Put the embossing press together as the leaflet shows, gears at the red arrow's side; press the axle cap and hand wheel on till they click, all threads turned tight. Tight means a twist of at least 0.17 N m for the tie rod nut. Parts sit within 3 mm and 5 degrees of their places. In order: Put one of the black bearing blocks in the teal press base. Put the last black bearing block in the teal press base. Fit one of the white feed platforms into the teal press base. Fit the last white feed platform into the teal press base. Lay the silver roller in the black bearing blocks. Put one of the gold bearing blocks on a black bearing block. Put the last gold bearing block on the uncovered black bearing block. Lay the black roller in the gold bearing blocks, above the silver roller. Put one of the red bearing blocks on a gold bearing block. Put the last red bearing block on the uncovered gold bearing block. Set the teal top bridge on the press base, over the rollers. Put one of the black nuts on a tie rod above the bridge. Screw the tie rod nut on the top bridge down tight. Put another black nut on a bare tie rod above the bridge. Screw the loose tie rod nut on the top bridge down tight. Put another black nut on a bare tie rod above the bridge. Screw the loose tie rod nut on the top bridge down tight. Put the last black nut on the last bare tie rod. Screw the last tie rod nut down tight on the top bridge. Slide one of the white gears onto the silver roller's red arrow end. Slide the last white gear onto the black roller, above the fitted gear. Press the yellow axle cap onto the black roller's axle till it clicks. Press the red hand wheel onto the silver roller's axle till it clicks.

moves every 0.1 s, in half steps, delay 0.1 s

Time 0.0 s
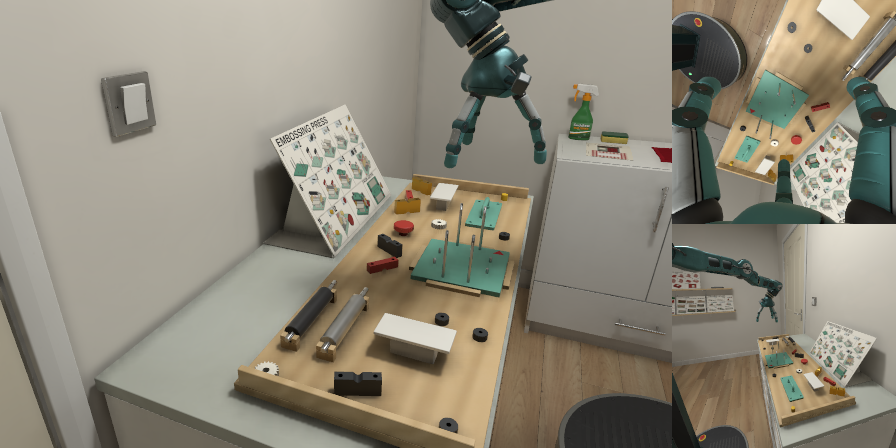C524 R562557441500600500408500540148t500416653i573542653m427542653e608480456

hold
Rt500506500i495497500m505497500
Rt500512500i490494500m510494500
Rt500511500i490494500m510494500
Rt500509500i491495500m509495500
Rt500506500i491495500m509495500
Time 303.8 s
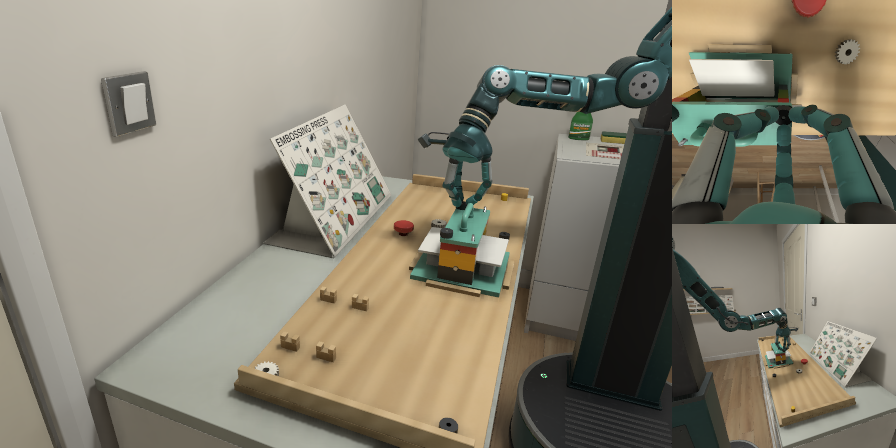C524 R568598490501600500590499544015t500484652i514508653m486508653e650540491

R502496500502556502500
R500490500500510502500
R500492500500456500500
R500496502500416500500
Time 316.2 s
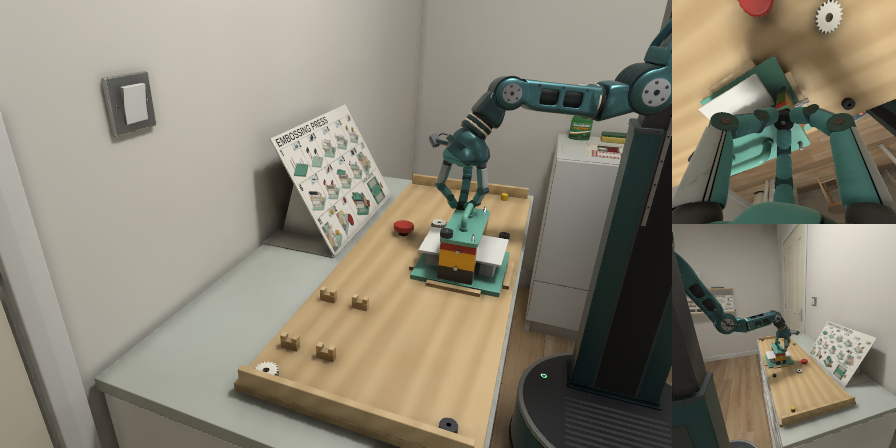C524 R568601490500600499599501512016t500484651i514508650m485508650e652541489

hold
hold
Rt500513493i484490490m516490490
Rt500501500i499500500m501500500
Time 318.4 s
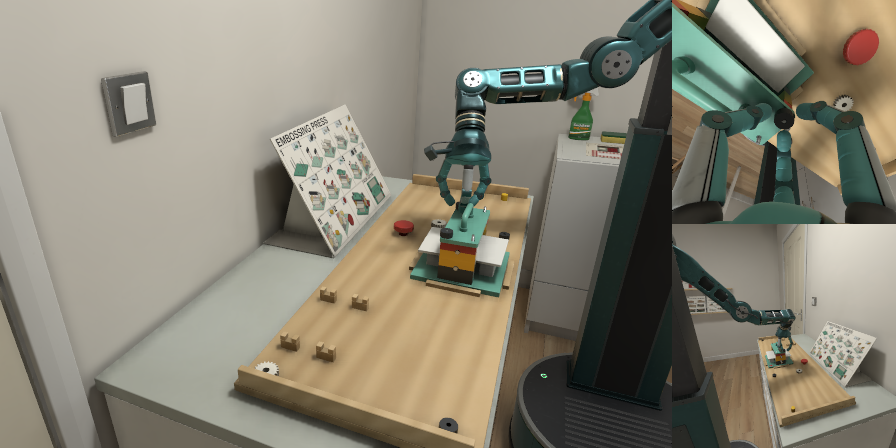C524 R568600490499600500514500599033t500475652i522513652m479512652e635529496

hold
hold
Rt500505500i496497500m504498500
Rt500511500i491495500m508495500
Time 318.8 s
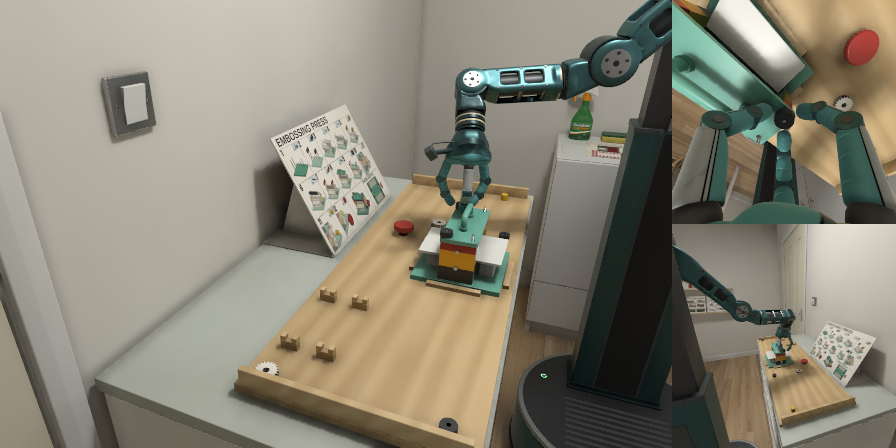C524 R568600490500600500515500599032t500476652i521512652m479512652e635529496

Rt500507498i492495497m508495497
Rt500501500i499500500m501500500
Rt500504498i495497498m504497498
Rt500515494i483490492m516491492
Rt500525487i471483480m529484480
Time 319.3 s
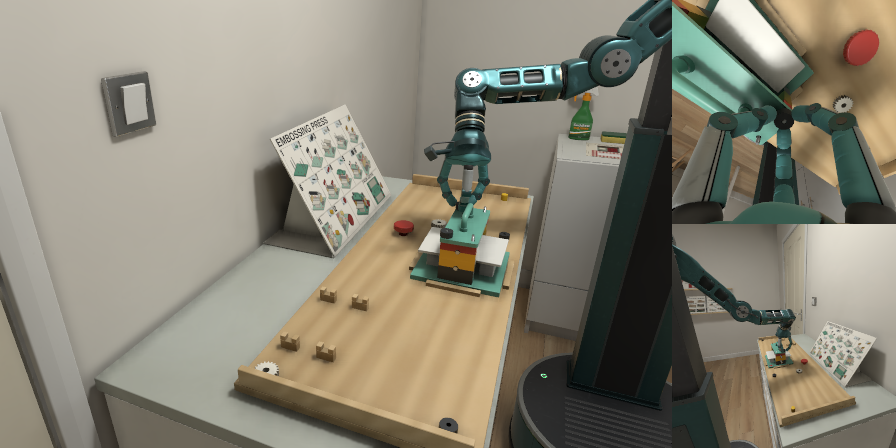C524 R568600490500600500515500599020t500482652i516509652m484509652e635529496

Rt500528483i467481473m533481474
R500498500500520500500i468482475m532482476
R500498500500554500500t500526484i470482476m530483477
R500498500500578500500t500525485i471483478m529483478
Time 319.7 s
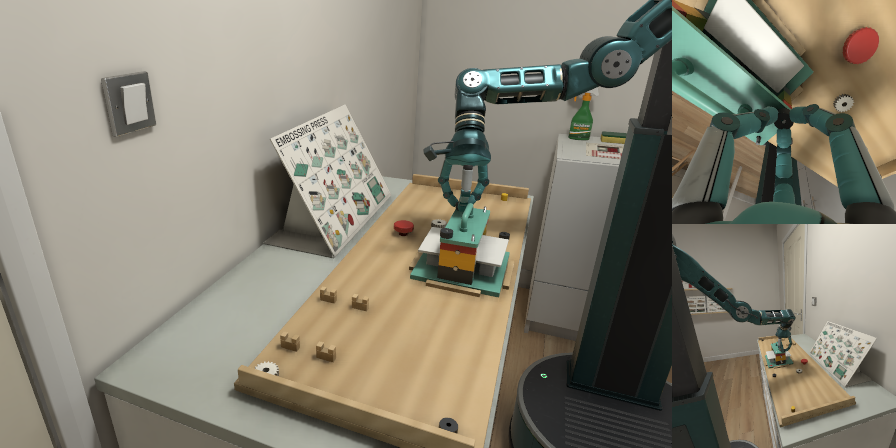C524 R568601490500600500526500596016t500484652i514508651m486508651e638532496

R500498502500586500500m529483479
R500498502500586500500t500524486
R502498502500588500500m528484479
R502498504502588502500m527484480
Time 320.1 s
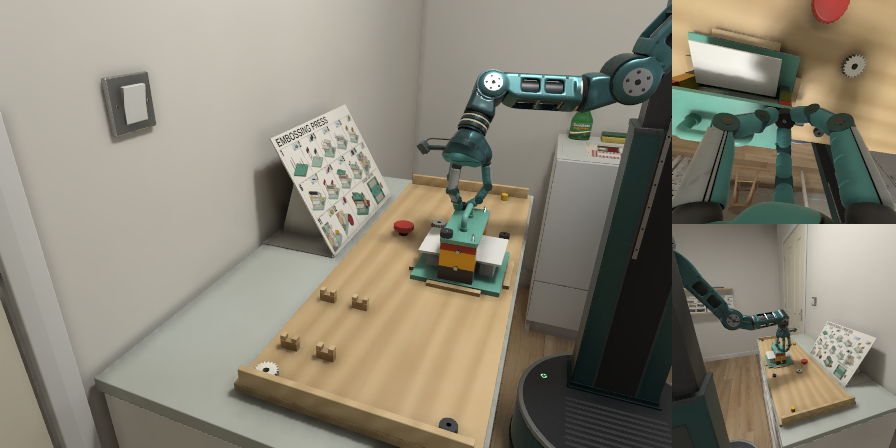C524 R568601489501600500573500568016t500485651i515509652m487508651e646538493

R502498504502588500500
R502498504500568500500t500522487i470483478m526485481
R502498504502534502500
hold
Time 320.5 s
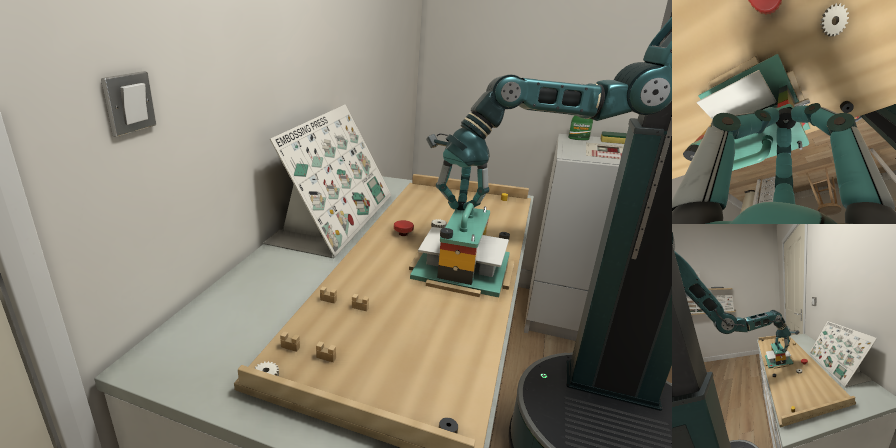C524 R567600489500600499599500513016t500485651i516509652m486508651e651541489

hold
hold
Rt500511494i485491491m516491491
Rt500499500i500500501m501500500
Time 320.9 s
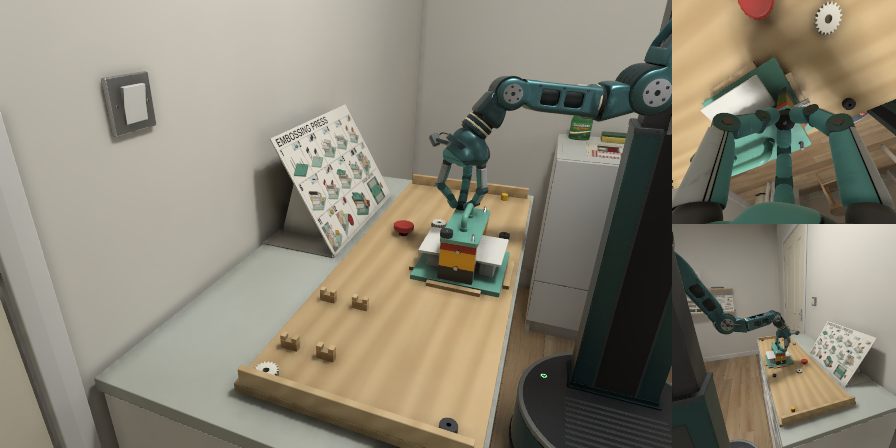C524 R567600490499600500599501512016t500485651i514508651m485509651e652541489

Ri501501500m499500500
R504500500t500499500i501501500
Rt500499499i502501499m499501499
Rt500498499i502501499
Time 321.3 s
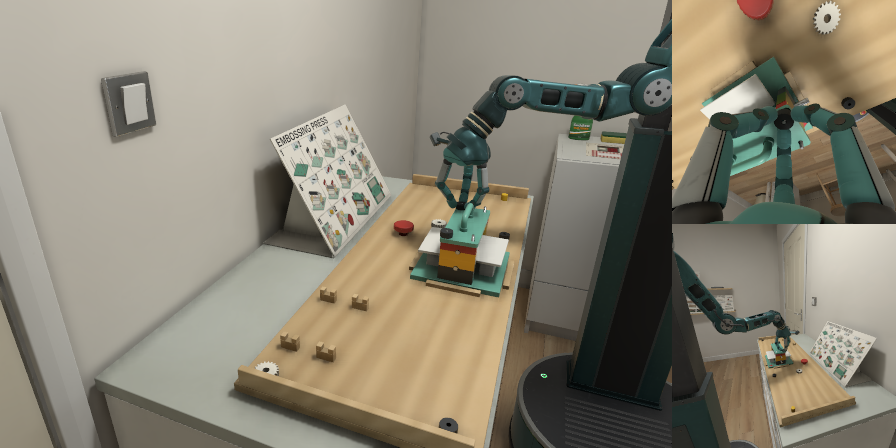C524 R568600490499600500599501511021t500482652i516509652m483510652e652541489

Rt500494500i505503500m495503500
Rt500493501
Rt500495501m496502501
hold
R500500500500482500500
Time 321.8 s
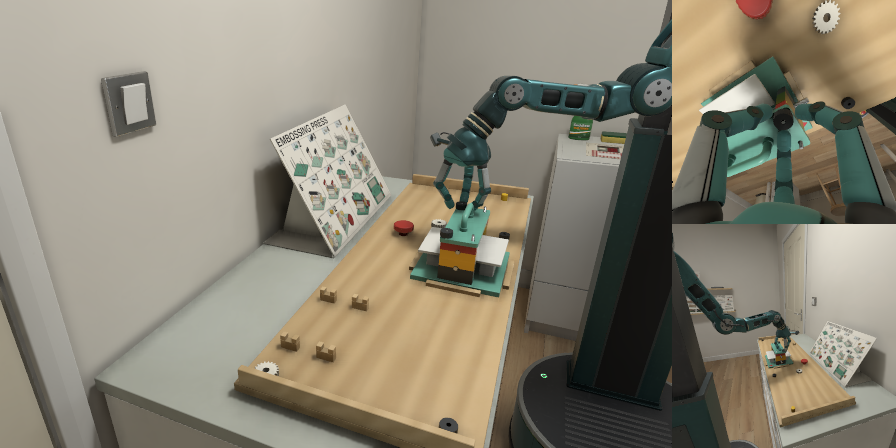C524 R568600490499600500599501511032t500475652i521512652m479512652e652541489

R500500500500448498500
R500500500500426498500
R500500500498418500500
R500500500498436500500
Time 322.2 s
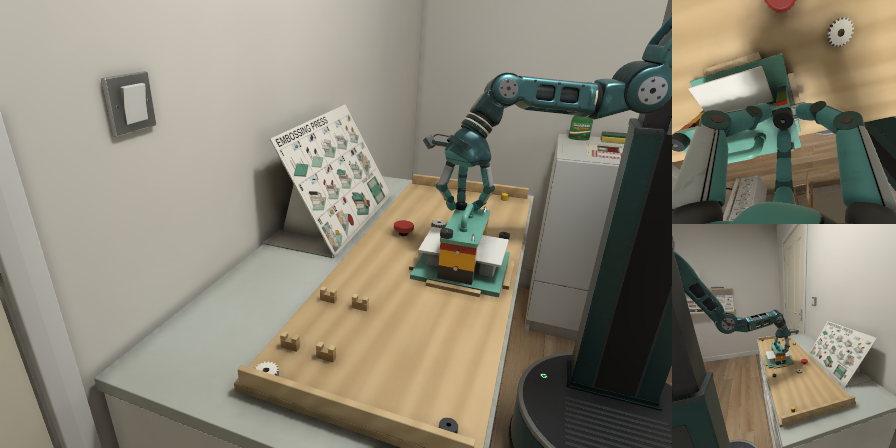C524 R568600490500600501587499550033t500475652i521512652m478513652e648539492

R498498502498470502500
hold
R500500500500500500500
hold
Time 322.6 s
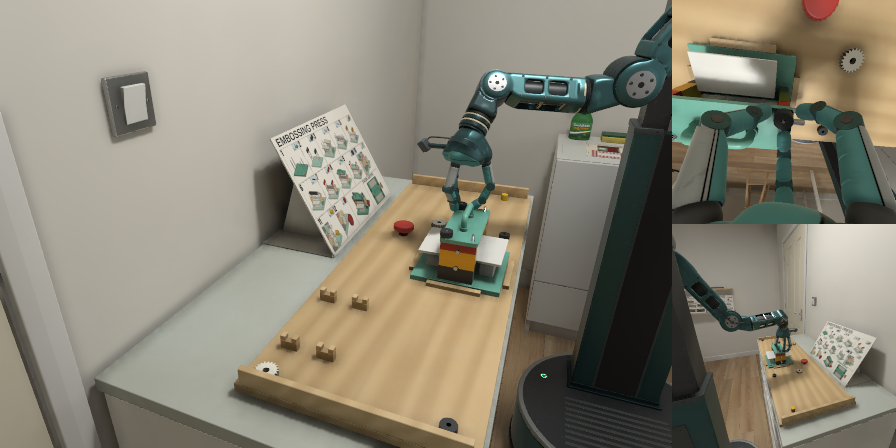C524 R568600490500600499574501567033t500475652i521512652m478513652e647538493

hold
Rt500505500i496498500m504498500
Rt500510500i491495500m509495500
Rt500503499i496497498m505497498
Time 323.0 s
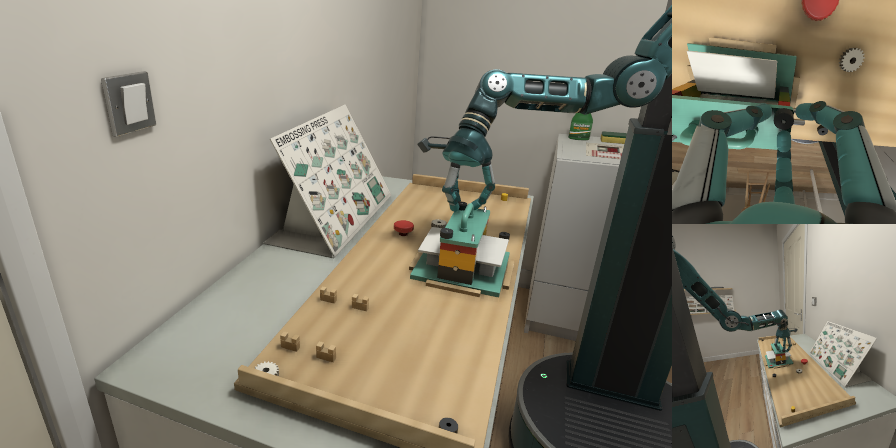C524 R568600490500600500574500567030t500477652i520512652m480512652e646538493

Rt500512495i484491492m516491492
Rt500521488i473485481m526485482
Rt500527484i467481475m532481475
R500498500500518500500t500521489i474485482m526485483
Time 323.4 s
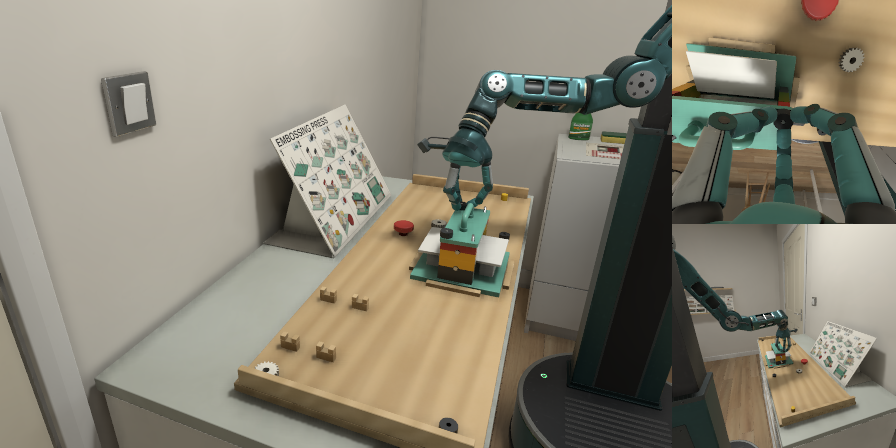C524 R568601490500600500574500567017t500483651i514508650m486508650e647538493

R500498498500552500500t500519490i476486485m523487485
R500498498502576500500i478487486m522487486
R500498500502582500500t500521488i476486483m525486483
R498498502500564500500t500524486i472484479m527484480
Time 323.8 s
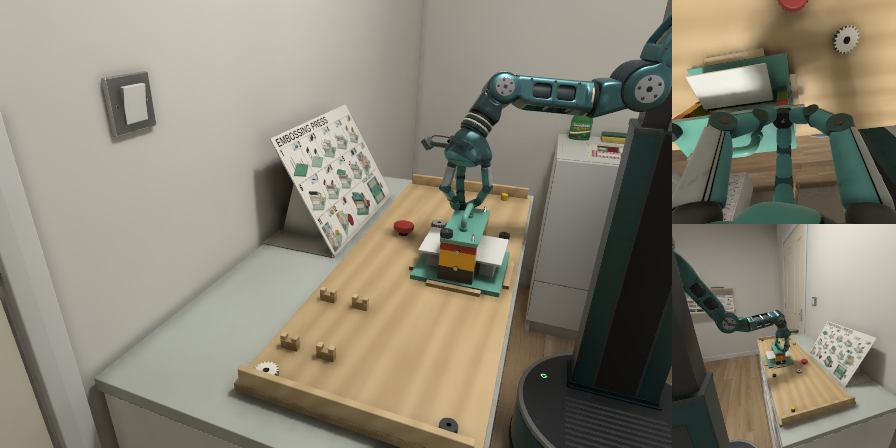C524 R568600490500600500592500539017t500482651i514508651m487508650e650540491

R500498502500532500500t500526484i467481474m529483477
Rt500525485
hold
R502500500m531482476
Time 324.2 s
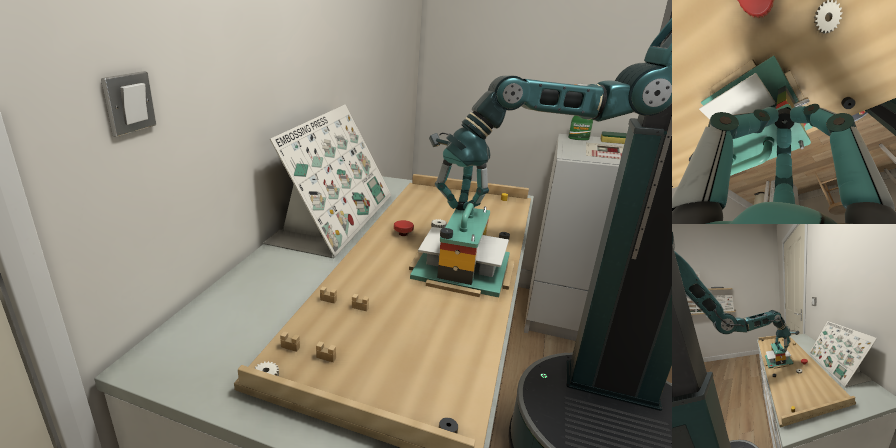C524 R568600490500600500599500512016t500484651i514508651m486508651e651541489

hold
hold
hold
Rt500518490i475486483m525486483
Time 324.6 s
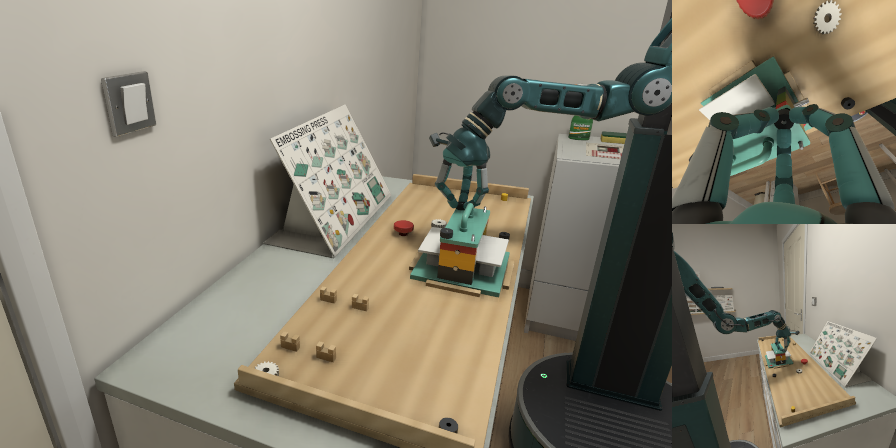C524 R568600490500600500599500512016t500484651i514508651m485508651e651541489

Rt500507497i491495495m509495495
Rt500499500i501500500m500500501
Rt500499500m499500500
Rt500498500i501501500m499501500
Rt500498499i501501499m499501499
Rt500497499i502501499m497502499
Ri502501500
Ri502501500m498501500
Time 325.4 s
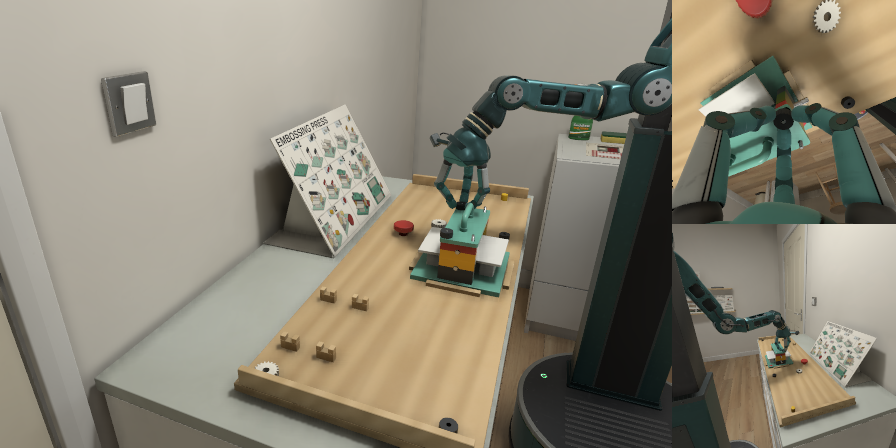C524 R568600490500600500599500511024t500479650i517510651m482510651e651541489

Rt500499501i503502501m498501501
R500498500500494500500t500498502i503502501m498501502
R500498500500466500500t500497502
R500500502500436500500i502501501m498501501
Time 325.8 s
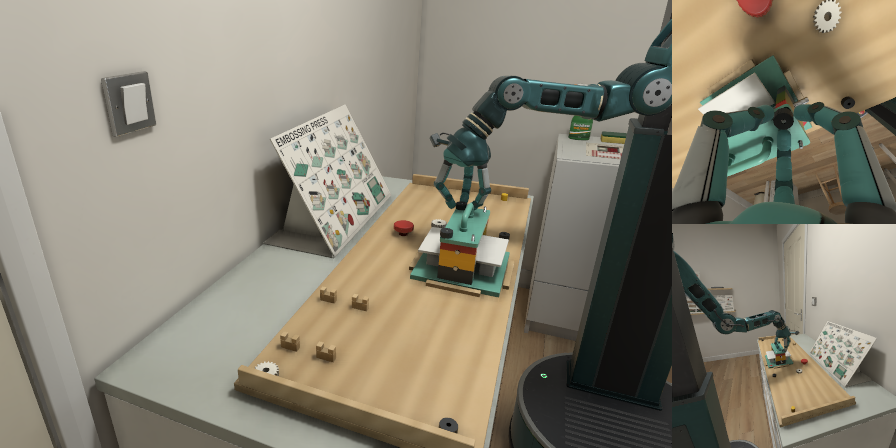C524 R568600489500600500599500517030t500477652i520512652m480512652e651541489

R500500502500420500500
R500500502500424500500
R498500500498452502500
hold
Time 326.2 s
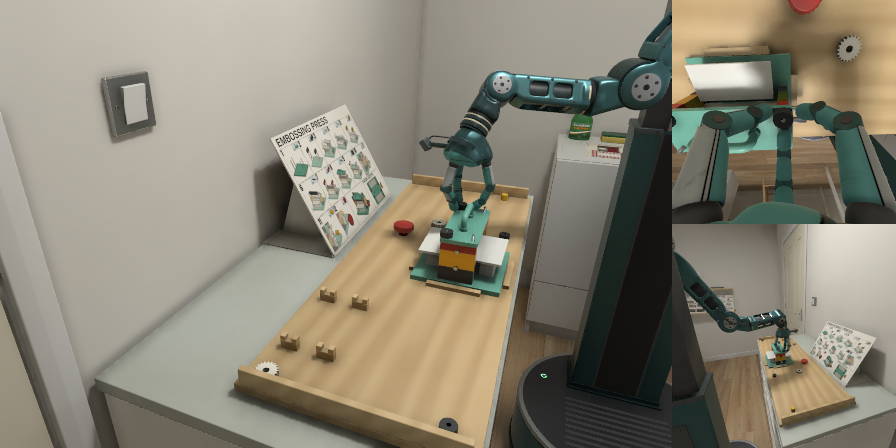C524 R568600490500600500576500565033t500475652i521512653m479512652e647538493

R500500500500498500500
hold
Rt500503500i497498500m502499500
Rt500508500i495497500m507496500
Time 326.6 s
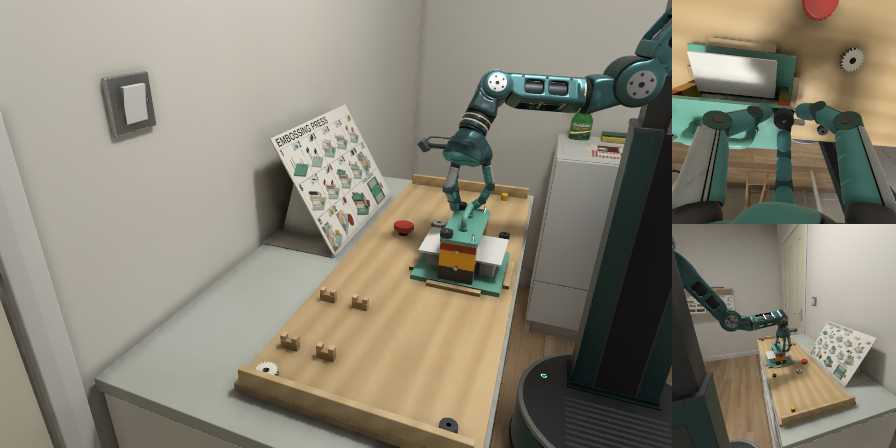C524 R568600490500600500574500567033t500475652i521512653m479512652e647538493

Rm509495500
Ri495497500m504498500
Rt500500499i495497500m504498500
Rt500505498i494496497m507496497
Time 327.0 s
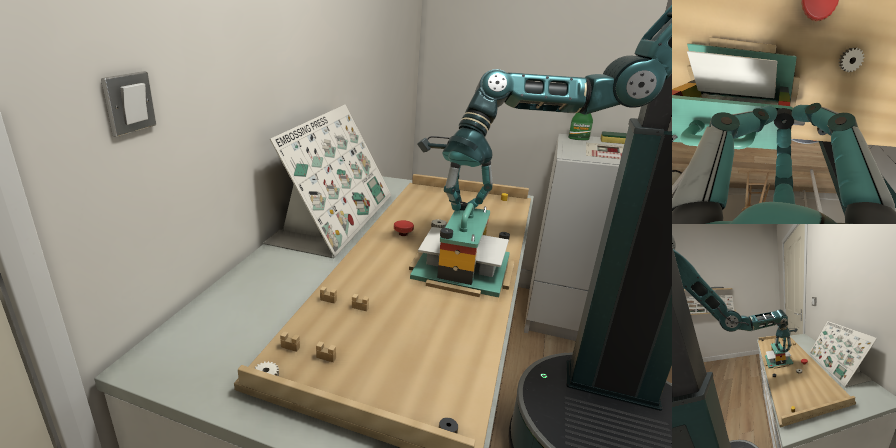C524 R568600490500600500574500567020t500481652i516509653m484509653e646538493

Rt500515493i483490490m518490490
Rt500521489i477486483m524486483
R500500500500506500500t500516492i482490488m519489488
R500500500500534500500t500515493i483490490m518489489
R500498500500566500500
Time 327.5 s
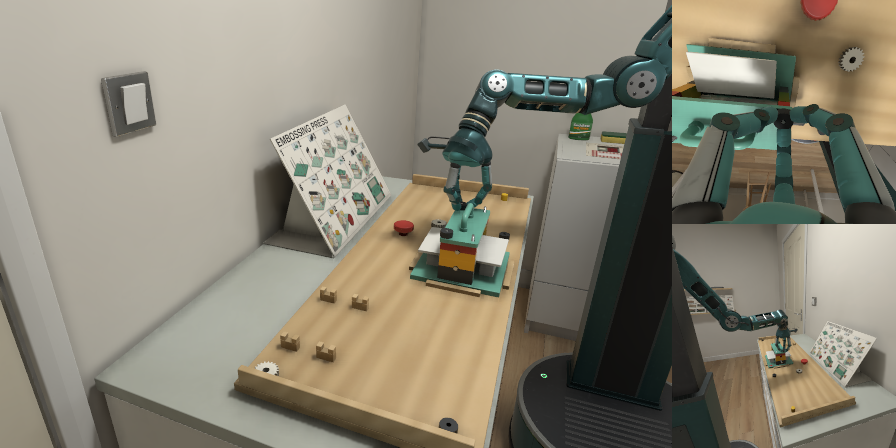C524 R568601490500600500575500566017t500483652i514508652m486508652e647538493

R500498500500580500500t500516492i482489489m520488488
R500500500502576500500t500519490i480488487m522487486
R498500502502548500500t500521489i477487485m523486484
R500500502500518500500t500521489i475485483m523486484
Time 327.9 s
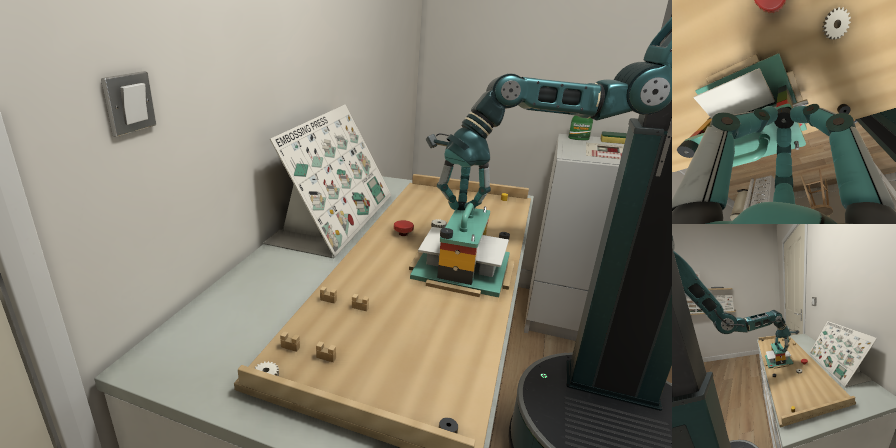C524 R568600489500600500598500519017t500483652i515509652m487508652e651541489

Rt500519490i475485483m523486484
Rt500518490m522486484
Rt500514493i481488489m517489489
Rt500505498i493496497m506496497
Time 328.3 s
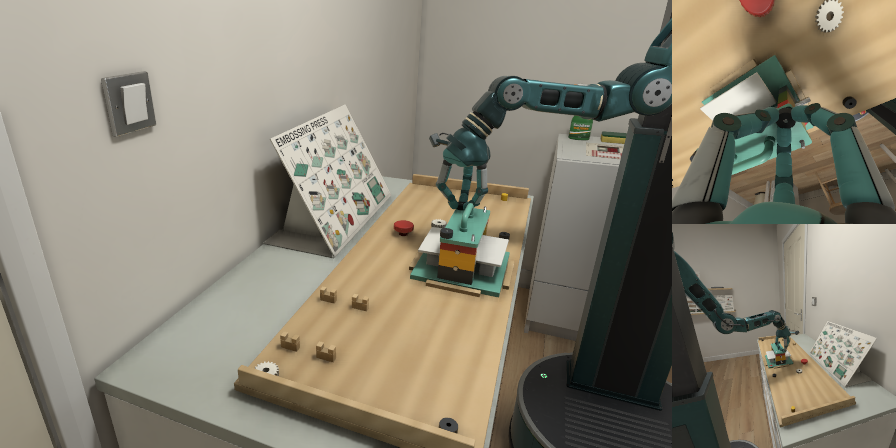C524 R568600489500600500599500512017t500484652i516510652m487508652e651541489

Rt500499500i501500500m499500500
R504500504500502500500t500499500
R504500504t500499500i501501500m499501500
Rt500499499i502501500m499501499
Rt500495499i505503500m495503499
